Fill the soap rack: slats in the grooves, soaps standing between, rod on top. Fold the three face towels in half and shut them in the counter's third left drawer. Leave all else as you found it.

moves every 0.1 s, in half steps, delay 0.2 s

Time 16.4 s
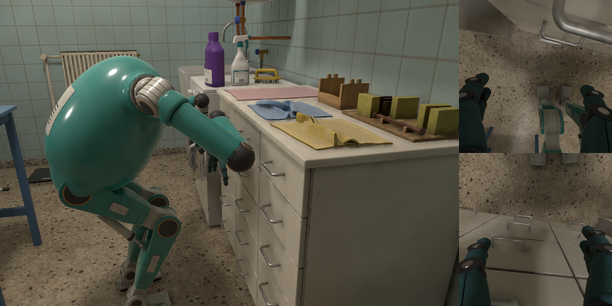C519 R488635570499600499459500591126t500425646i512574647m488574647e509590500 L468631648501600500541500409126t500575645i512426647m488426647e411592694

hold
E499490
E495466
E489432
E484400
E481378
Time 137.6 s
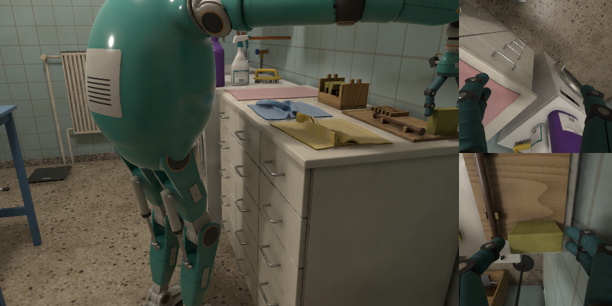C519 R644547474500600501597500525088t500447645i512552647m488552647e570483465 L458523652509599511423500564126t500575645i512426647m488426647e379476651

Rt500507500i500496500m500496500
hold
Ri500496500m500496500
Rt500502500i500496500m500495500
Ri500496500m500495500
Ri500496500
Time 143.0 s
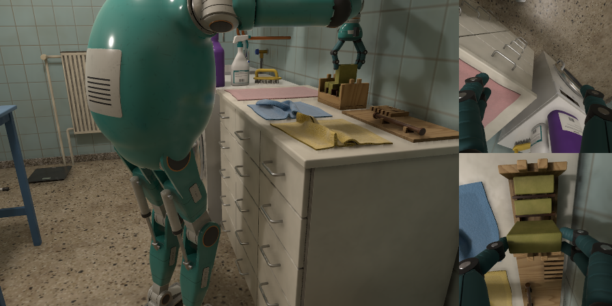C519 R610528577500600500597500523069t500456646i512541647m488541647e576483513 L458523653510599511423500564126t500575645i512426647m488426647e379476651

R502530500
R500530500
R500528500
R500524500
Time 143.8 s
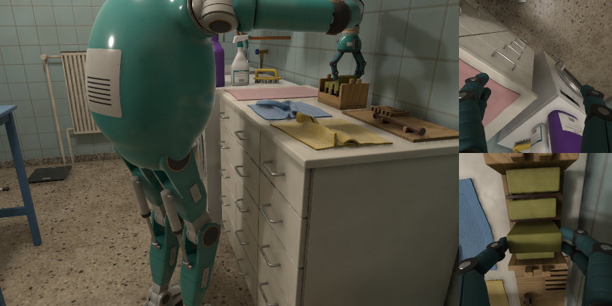C519 R611539577500600500597500523069t500456646i512541647m488541647e576488512 L458523652509599511423500564126t500575645i512426647m488426647e379476651

R500518500
R500514500
R500512500
R500512500
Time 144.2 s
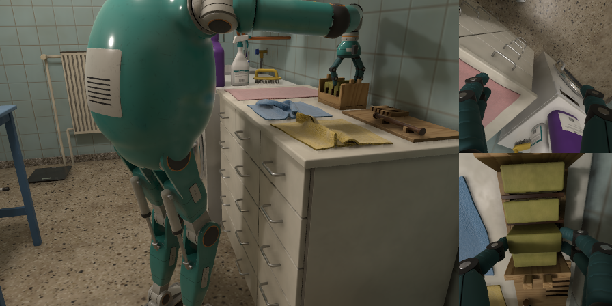C519 R611543577500600500597500523069t500456646i512541647m488541647e576491512 L458523652509599511423500564126t500575645i512426647m488426647e379476651

R500512500
R498510500
R500506500
hold
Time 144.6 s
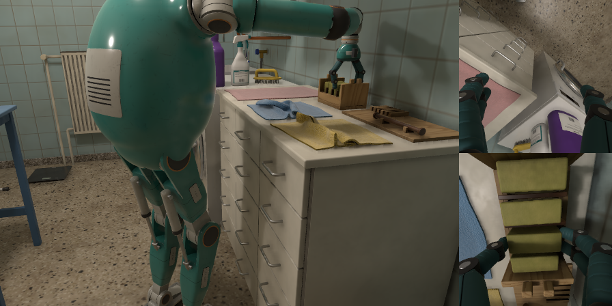C519 R611546577500600500597500523069t500456646i512541647m488541647e576492511 L458523653509599511423500564126t500575645i512426647m488426647e379476651

R500500500
hold
hold
hold
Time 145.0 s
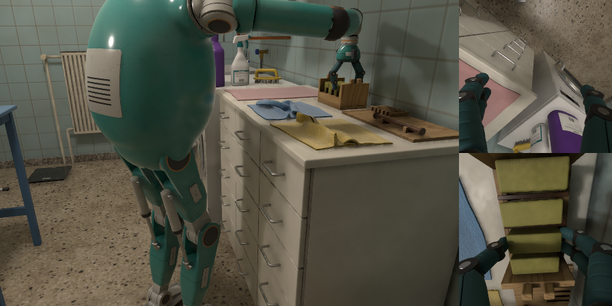C519 R611546577500600500597500523069t500456646i512541647m488541646e576492511 L458523652509599511423500564126t500575645i512426647m488426647e379476651

Rt500509500i500493500m500493500
Rt500501500i500500501m500500501
Rt500498500i500502500m500502500
Rt500497500i500503500m500503500
Rt500496500i500503500m500503500
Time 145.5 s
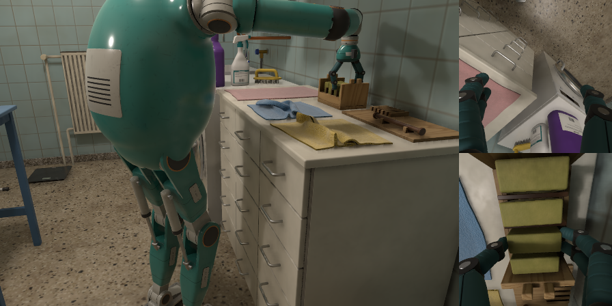C519 R611546577500600500597500523072t500454646i512543647m488543647e576492511 L458523652509599511423500564126t500575645i512426647m488426647e379476651

Rt500492500i500508500m500509500
Rt500494500m500510500
hold
Rt500499500m500503500
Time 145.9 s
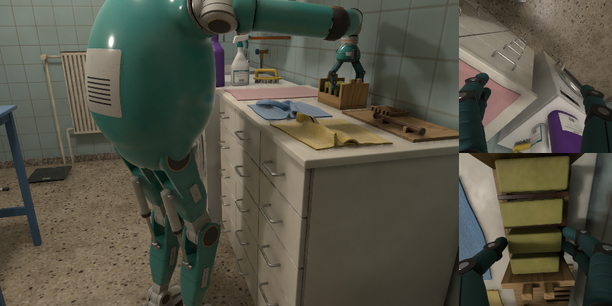C519 R611546577500600500597500523082t500449646i512548647m488548647e576492511 L458523652509599511423500564126t500575645i512426647m488426647e379476651

hold
Rm500499500
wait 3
R500484500
R500468500
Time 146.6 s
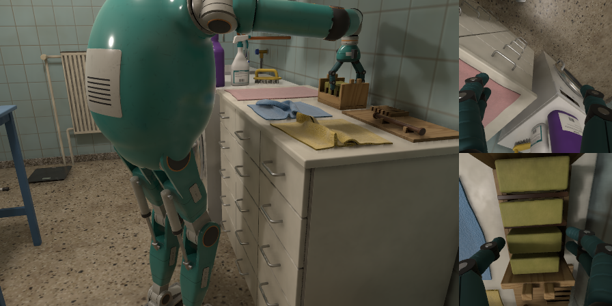C519 R611546577500600500597500523088t500447646i512551647m488553647e576493511 L458523652509599511423500564126t500575645i512426647m488426647e379476651

R500458500
R498460500
R500460500
R500462500e502476502
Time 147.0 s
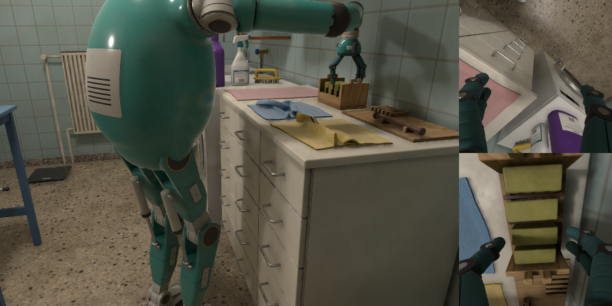C519 R610539577500600501597500523088t500447646i512551647m488553647e576489512 L458523652509599511423500564126t500575645i512426647m488426647e379476651

R500476498
hold
hold
hold
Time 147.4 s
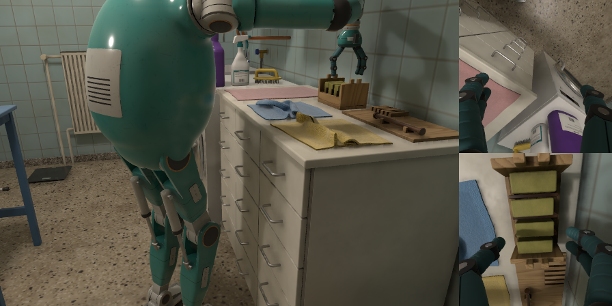C519 R610534577500600500597500523088t500447646i512551647m488553647e576486512 L458523652509599511423500564126t500575645i512426647m488426647e379476651

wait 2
R505488470t500508500i500493500m500492500
R508478436t500512500i500489500m500489500
R512482413i500489500m500489500
R511496409t500507500i500489500m500488500
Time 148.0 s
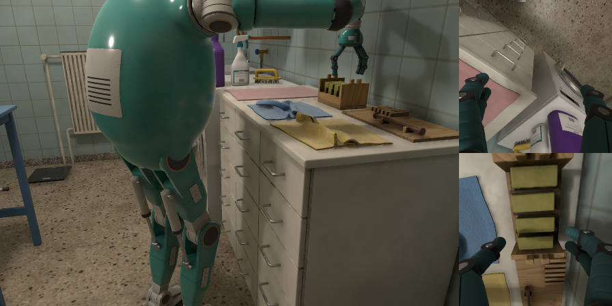C519 R611532573500600500597500523082t500450646i512549647m488549647e576486510 L458523653509599511423500564126t500575645i512426647m488426647e379476651

R511504407t500504500i500488500m500488500
R511504407t500504500i500488500m500488500
R511504407500502502500t500508500i500489500m500489500
R511502409t500512500i500494500m500495500
